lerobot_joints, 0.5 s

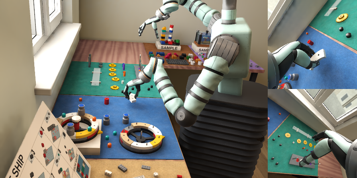R joints 110 66 -75 130 -138 103 -121, 447 -109 1056, 0 0 -100, 100 0 0, 81, tips 13 -10 103, 18 89 104, 3 90 105. L joints 23 20 -26 124 41 -128 95, 447 165 804, 0 0 -100, -96 -29 0, 20, tips 13 -22 104, 18 -55 105, 3 -55 105. Torso joints 209. Base. Camera 162 1348 1428, 21 -88 -43, -96 -26 8
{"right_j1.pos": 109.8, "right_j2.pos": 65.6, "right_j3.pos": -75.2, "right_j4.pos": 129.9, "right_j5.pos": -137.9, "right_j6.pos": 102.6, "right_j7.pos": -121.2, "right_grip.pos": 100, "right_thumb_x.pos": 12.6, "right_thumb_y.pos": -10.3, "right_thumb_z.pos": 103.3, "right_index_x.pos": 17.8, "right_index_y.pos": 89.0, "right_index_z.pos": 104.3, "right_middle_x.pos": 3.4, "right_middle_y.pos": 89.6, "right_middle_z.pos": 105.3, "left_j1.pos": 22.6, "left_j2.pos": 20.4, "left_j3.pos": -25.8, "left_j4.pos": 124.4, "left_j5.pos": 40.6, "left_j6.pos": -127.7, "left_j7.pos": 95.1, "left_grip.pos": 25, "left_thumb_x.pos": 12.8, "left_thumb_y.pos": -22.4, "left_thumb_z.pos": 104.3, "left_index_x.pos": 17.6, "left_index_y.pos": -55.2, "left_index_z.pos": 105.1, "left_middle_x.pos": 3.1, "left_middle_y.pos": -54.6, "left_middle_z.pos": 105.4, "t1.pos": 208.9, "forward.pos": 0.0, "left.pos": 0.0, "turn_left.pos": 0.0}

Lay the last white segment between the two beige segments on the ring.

{"right_j1.pos": 109.8, "right_j2.pos": 65.6, "right_j3.pos": -75.2, "right_j4.pos": 129.9, "right_j5.pos": -138.0, "right_j6.pos": 102.6, "right_j7.pos": -121.2, "right_grip.pos": 100, "right_thumb_x.pos": 12.6, "right_thumb_y.pos": -10.3, "right_thumb_z.pos": 103.3, "right_index_x.pos": 17.8, "right_index_y.pos": 89.0, "right_index_z.pos": 104.3, "right_middle_x.pos": 3.4, "right_middle_y.pos": 89.6, "right_middle_z.pos": 105.3, "left_j1.pos": 11.4, "left_j2.pos": 41.2, "left_j3.pos": -9.0, "left_j4.pos": 131.5, "left_j5.pos": 56.4, "left_j6.pos": -105.9, "left_j7.pos": 70.4, "left_grip.pos": 6, "left_thumb_x.pos": 13.8, "left_thumb_y.pos": -37.7, "left_thumb_z.pos": 99.9, "left_index_x.pos": 17.0, "left_index_y.pos": -45.3, "left_index_z.pos": 102.7, "left_middle_x.pos": 3.4, "left_middle_y.pos": -47.9, "left_middle_z.pos": 103.3, "t1.pos": 208.9, "forward.pos": 0.0, "left.pos": 0.0, "turn_left.pos": 0.0}
